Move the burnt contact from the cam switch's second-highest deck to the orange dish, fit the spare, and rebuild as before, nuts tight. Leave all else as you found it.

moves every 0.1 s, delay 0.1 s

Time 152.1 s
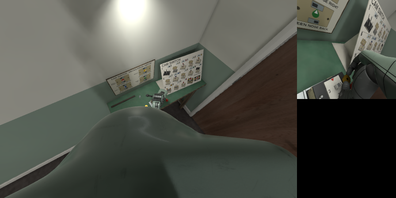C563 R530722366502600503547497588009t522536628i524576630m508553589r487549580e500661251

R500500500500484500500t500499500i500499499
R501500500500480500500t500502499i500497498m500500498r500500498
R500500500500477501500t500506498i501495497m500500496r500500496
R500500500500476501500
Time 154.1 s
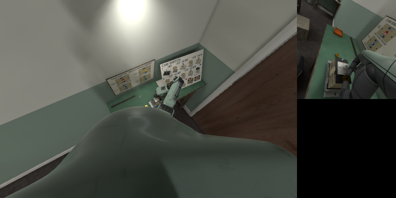C563 R529721367497600500400497496008t523537628i524574630m508554576r487551567e525643298

hold
Rm500500499
Rt500503499i500497499
Rt501500500i500499500m500500501
R501501500500505500500t500499500i500501500m500500501
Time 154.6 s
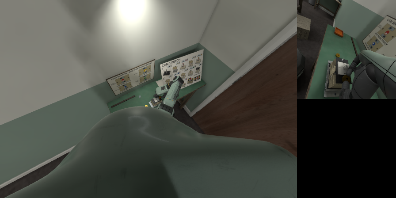C563 R529721366498600500400498496008t522537628i524574630m508554576r487551567e525642299

R501501500500513500500t500499500
R501501500500523500500t500498500i500501500
R501500499500533500500t500498500i500501500
R501500499501537500500t500497500i499502500
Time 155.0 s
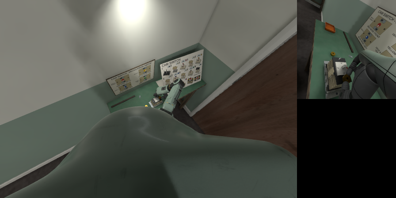C563 R530722366498600500403498523011t522535628i524576631m508554577r487551567e523646292

R501500499501538500500t500499500
R500500500501538500500i500501499
R500500500501538500500
R500500499501537500500i500501500m500499504r500498504
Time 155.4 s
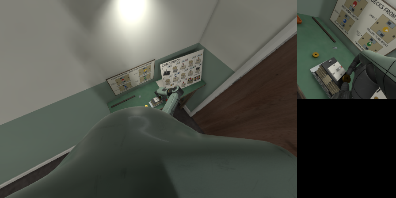C563 R530722366498600501431498573014t522533628i523578630m508554577r487551567e515656275

R500499499501535500500m500499508r500497507
R500499499501533499500m500498509r500497508
R500500500501530499500m500500507r500499507
R500500500501528499500m500500505r500500505
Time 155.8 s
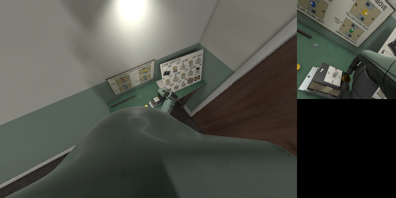C563 R530721366499600502477498597013t522533628i523579630m508552585r487548575e506660261

R500500500501526499500r500500504
R499500499500525499500r500500502
R499500499500524500500
R500500500501524500500
